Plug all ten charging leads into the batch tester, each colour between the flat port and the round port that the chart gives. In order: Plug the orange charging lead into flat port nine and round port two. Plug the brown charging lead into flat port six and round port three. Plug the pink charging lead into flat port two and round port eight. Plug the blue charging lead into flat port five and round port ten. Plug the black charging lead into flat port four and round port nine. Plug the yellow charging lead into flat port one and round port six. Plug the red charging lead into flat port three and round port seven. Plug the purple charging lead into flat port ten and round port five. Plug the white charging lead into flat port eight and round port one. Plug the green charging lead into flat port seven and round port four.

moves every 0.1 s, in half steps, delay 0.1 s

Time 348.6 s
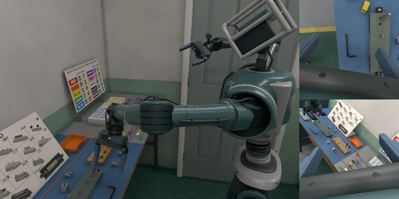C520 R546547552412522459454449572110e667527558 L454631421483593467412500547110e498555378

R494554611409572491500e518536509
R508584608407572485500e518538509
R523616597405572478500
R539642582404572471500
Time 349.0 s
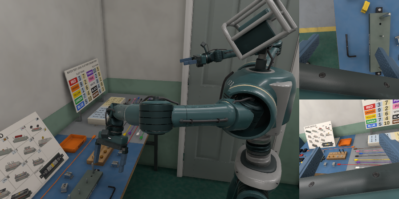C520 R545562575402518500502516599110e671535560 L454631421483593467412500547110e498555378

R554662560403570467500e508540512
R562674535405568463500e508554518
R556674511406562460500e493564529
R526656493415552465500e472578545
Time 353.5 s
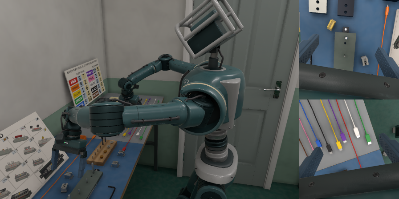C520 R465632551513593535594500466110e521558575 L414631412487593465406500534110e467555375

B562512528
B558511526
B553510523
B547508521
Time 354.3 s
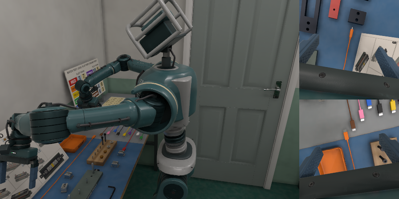C520 R410632542508593536598500479110e459558574 L379631398493593464402500521110e434555368

hold
R502498501
hold
hold
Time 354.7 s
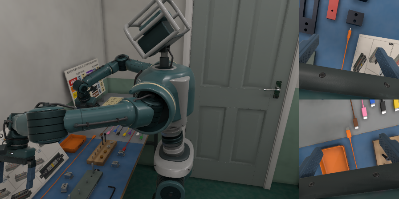C520 R409632542508593536598500479110e456558573 L378631398492593464402500521110e432555368

hold
hold
hold
R500506504507500498460 L497508497493500502460
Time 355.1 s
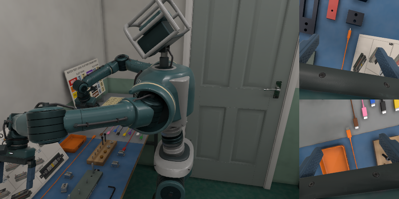C520 R408632542508593536598500479110e456558574 L378631398492593463402500521110e432555368

R499516508517500496460 L495520492486500503460
R498532512531500493460 L492538486476500506460
R498548516542498491460 L490554481467498509460e470534538
R497568518549498489460 L490572481460498508460e463556552
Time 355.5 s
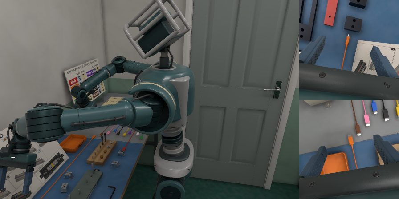C520 R408637544511585552598500479086e452560568 L377637396490586451402500521084e429557371

R497580520552500488465e474536451 L490584481460500508466e466572555
R498580516545500489500 L492582486467500507500
R496570509538500491500 L495568492476500506500
R499550504522500493500 L496548494485500505500
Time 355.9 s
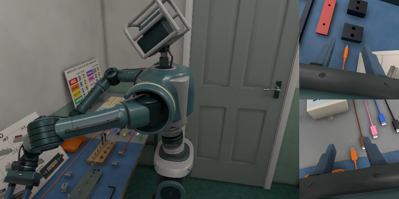C520 R407654548516561578598500480050e443574551 L375654392486569429402501520048e422571383

R499532502509498499500 L499530497
R499516502 L500514500
R500506500500500500500
hold
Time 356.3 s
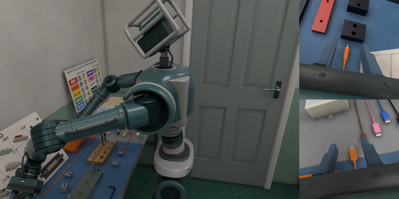C520 R407660549516555582598500480046e443582543 L374660391485566426402500520045e421576388

hold
R500498500500500500475 L500498500500500500471
hold
hold
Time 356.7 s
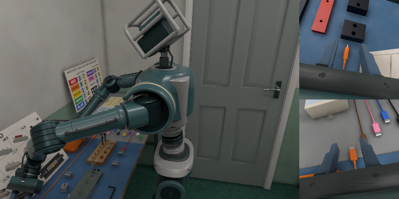C520 R407660548517554582598500480037e443583543 L374660391485566426402500520037e421576388

hold
hold
hold
R500502500500500500505 L500502500500500500507
R500506500 L500506500
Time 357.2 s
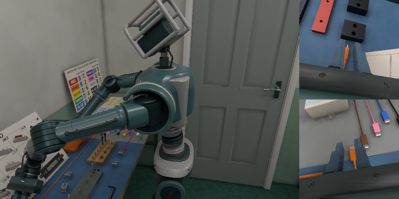C520 R407660548517554582598500480021e443583543 L374660391485566426402500520016e421576388

R501512498500500500495 L499512502498502499496
R499518497 L500518504
R499524497500498500500 L500524504
R501530496 L499532504e504526506
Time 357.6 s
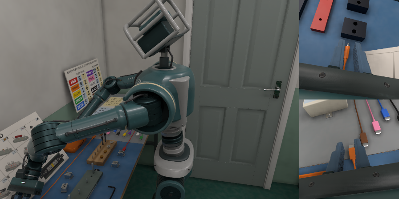C520 R407662548517554582598500480021e443585542 L374662392485565426402500521017e420578389

R501534496 L499534504e507534503
R499530497 L499528502
R498522499 L500522500
R500516500 L500516500502502501500
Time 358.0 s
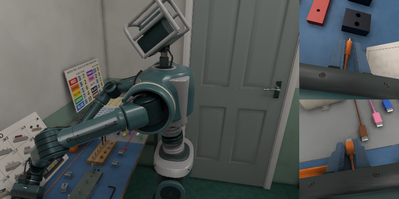C520 R407669547516554582598500481021e444591538 L374669392485565426402500520017e421585391

R500510500 L500510500
L500504500500500500500
hold
hold
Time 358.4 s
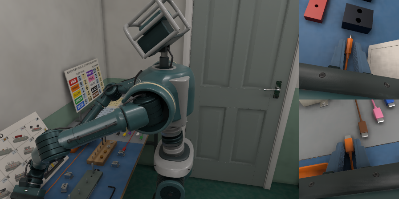C520 R407671547516554582598500481021e444592537 L374671392484566426402500521017e421586391

hold
R500504500 L500504500
R500508500500500500479 L500508500500500500483
hold
hold
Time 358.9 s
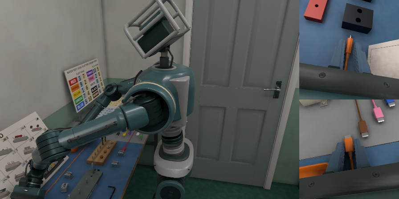C520 R407671547516554582598500481020e444593537 L374671392485565426402500521014e421586392

hold
hold
hold
R496496499 L502494505
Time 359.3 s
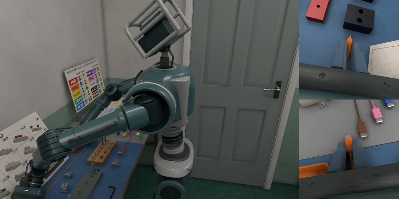C520 R408671547516554583598500481015e444593537 L375671392485565426402500520010e421586392

R500482496497498501500 L509478510504502500500
R507458488493500502500 L527452515507500498500
R515442482489500502500 L546430520509498499500
R522426476483500504500 L565418525514500497500
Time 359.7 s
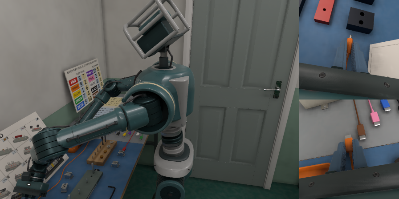C520 R408665545515558580598500481015e443588541 L379664395484568429402500521010e422582387

R527416470477502504500 L580416531519500495500e525444437
R535412464470502506500 L590418533522498493500e526446444
R540410462467500507500 L596420535522498493500e529458447
R542414463464500505500 L600422534522500493500
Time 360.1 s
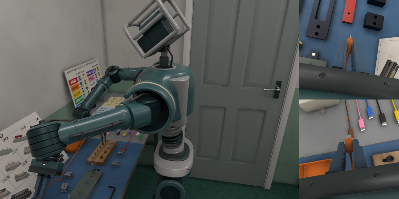C520 R415647539512572568598501482015e445572555 L397646402486579440402499521010e427570374

R538416463461502506500 L597422531524500492500
R533428470466502506500 L586430527524498492500
R526444476470500506500 L570440525524498492500
R515462482477500504500 L547458518520500493500
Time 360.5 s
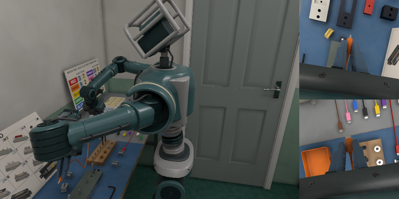C520 R423630532508588546598500481015e452560569 L416630409490589455402499521010e435564363

R508476490484500502500 L528474511513500494500
R501488496491500501500 L513486505
R501496498 L504496501503500499500
hold
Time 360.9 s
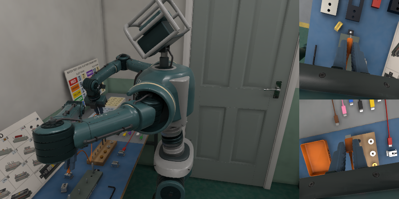C520 R425625530507593537598500481015e457558575 L422624411492593463402500521010e439562359

hold
hold
hold
B500498500
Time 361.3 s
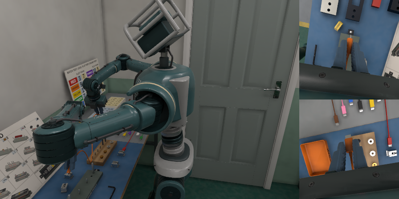C520 R425625530507593537598500481015e457558575 L422624411492593464402500521010e440562359

B500495500
B501492500
B501489500
B501486500
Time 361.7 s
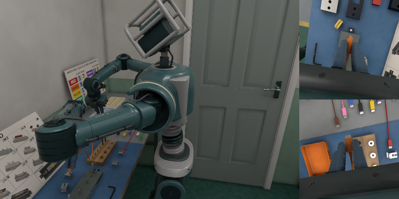C520 R425625532507593537598500481015e457558577 L422624414492593464402500521010e440562361

B501484500
B502482499
B502479499
B502476500
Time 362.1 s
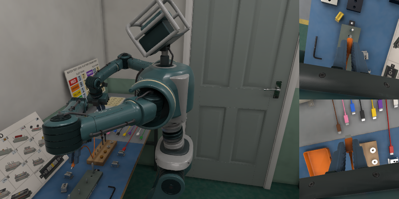C520 R426625540507593537598500481015e458558584 L423624421492593464402500521010e441562368

B503474500
B503473500
B503471500
B503469499
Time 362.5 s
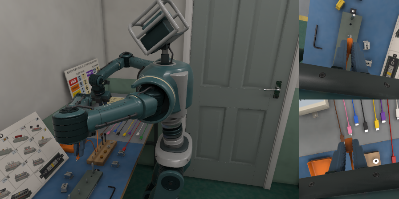C520 R428625552507593537598500481015e459558595 L424624433492593464402500521010e442562379

B503467499
B503466500
B503464500
B503463499
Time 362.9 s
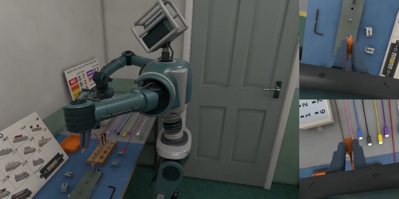C520 R430625567507593537598500481015e461558610 L426624448492593464402500522010e444562393

B504462499
B504462500
B504462500
B504461499
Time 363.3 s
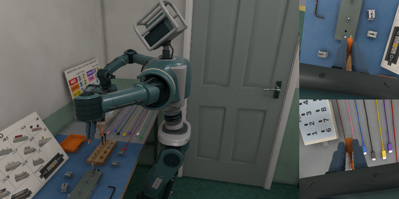C520 R432625584507593537598500481015e464558626 L428624465492593463402500522010e445562410

B504461499
B503461500
B503462500
B504462499
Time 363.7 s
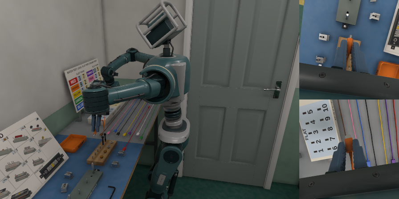C520 R435625603507593537598500481015e467558648 L430624485492593463402500522010e448562432

B504462499
B503463500
B503465500
B503466499
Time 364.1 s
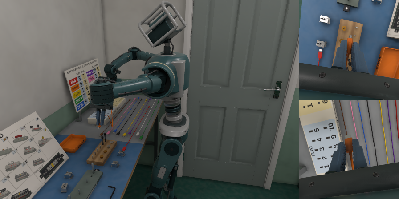C520 R436625618507593537598500481015e468558661 L432624499492593463402500522010e449562444

B503468499
B503469500
B503470500
B503472500
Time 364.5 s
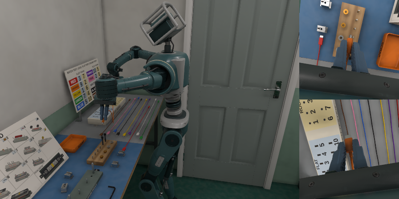C520 R438625632507593537598500480015e470558675 L434624514492593464402500522010e451562459

B503475500
B502477500
B502479499
B502482499
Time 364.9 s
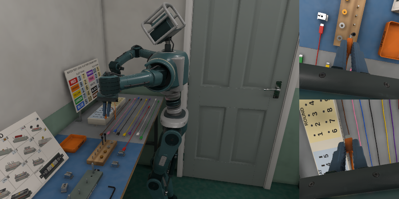C520 R440625643507593537598500480015e472558687 L435624525492593464402500522010e452562471

B502484500
L498500499 B501487500
B501489500
B501492500
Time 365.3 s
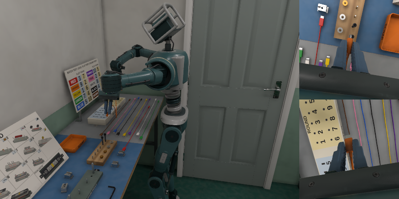C520 R441625650507593537598500480015e473558694 L436624532492593464403500522010e453562478

B500495500
B500498500
hold
hold
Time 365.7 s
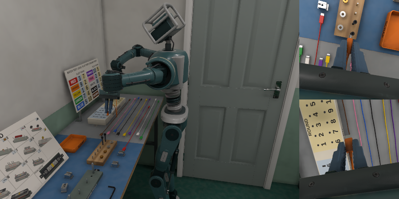C520 R441625652507593537598500480015e473558697 L436624533492593464403500522010e454562480

hold
hold
R494494493493500502500
R482488485483500504500
R467482474469500507500
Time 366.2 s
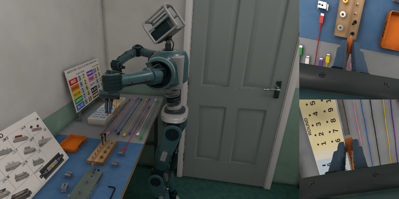C520 R440624651507594533598500480015e474558697 L436624533492593464403500522010e453562480

R455478461455500511500
R440480449444500513500
R430486443437500514500
R428504442434500515500
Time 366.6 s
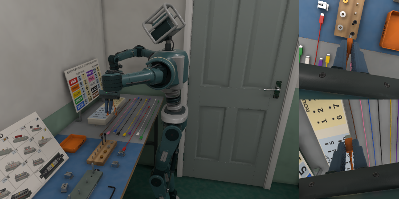C520 R429620641500600498598500480015e477563702 L436624533492593464403500522010e454562480

R435526447436500516500e514562514
R451550460446502513500e516562513
R466570472459502512500
R480586484474500507500
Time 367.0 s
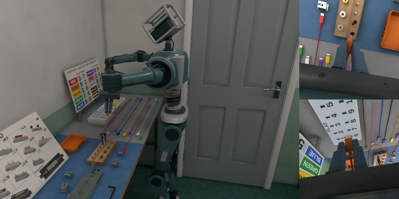C520 R416627631491589455598500480015e480577704 L436624533492593464403500522010e454562480

R491590490486500503500
R498582495
R500568500
R502548501
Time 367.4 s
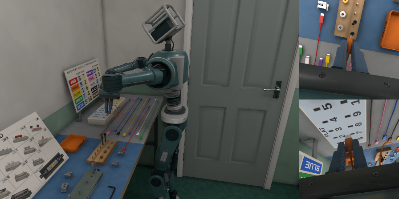C520 R415644629489584447598500480015e481586703 L436624533492593464403500522010e454562480

R502530501500500500500
R500514500
hold
hold
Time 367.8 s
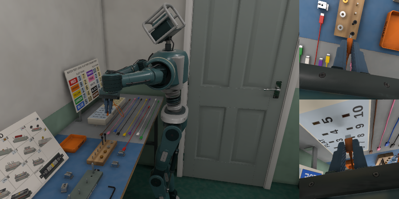C520 R415651629489584447598500480015e481590701 L436624533492593464403500522010e454562480

hold
hold
hold
R503508497
R507514494
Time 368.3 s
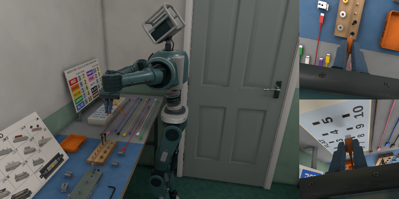C520 R415651629489584447598500480015e481589701 L436624533492593464403500522010e454562480

R507516494
R503516497
R503516499e499500497
R500516500
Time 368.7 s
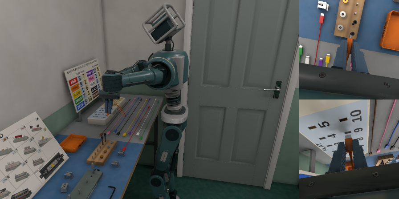C520 R416654628489584447598500480015e481591701 L436624533492593464403500522010e454562480

R499516502
R502520501
R501530503
R500538504
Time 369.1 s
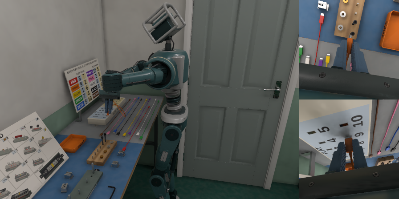C520 R416657628488584446598500480015e481592701 L436624533492593464403500522010e453562480

R502534505
R502532505
R501520503
R502506501
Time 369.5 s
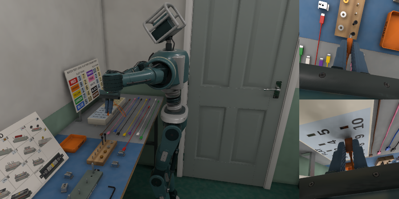C520 R416658628488583445598501480015e482593700 L437624533492593464403500522010e453562480

R500504500
hold
hold
hold
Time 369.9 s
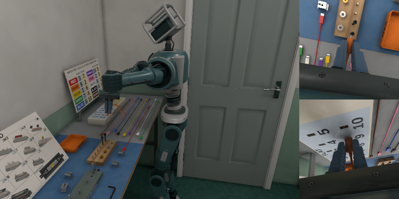C520 R416658627489584446598500480015e482593700 L436624533492593464403500522010e453562480

R500500500500500500500
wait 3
R500500500500500500510
R500500500500500500508
hold
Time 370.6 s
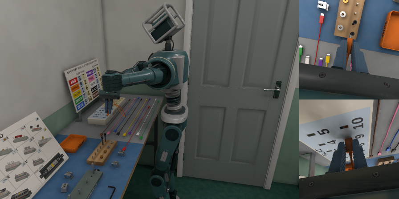C520 R416658627489584446598500480017e482593700 L436624533492593464403500522010e454562480

hold
hold
R500494500 L498498512
R500488500 L496496526502500501500
R499474502 L491492550506496502500
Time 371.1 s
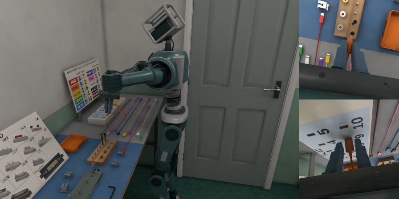C520 R416657627489584446598500480023e482592700 L436624534492593464403500522010e453562481

R502460501 L486490576510492506500
R502446501503500499500 L483488600516490508500
R501434503 L481488617522488511500
R503428508505500498500 L478488624525486512500e456492580
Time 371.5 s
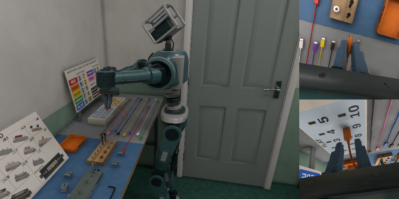C520 R416649628489584447598500479023e482589702 L433622550490595470402495517010e443561492

R509426516510500497500e499452515 L478490629527484513500e460492581
R514432529517500496500e502446516 L478490629529484513500e467498579
R520442542521500495500 L476492628528484511500e473506582
R526454555524500494500 L476494628529484509500e478508584
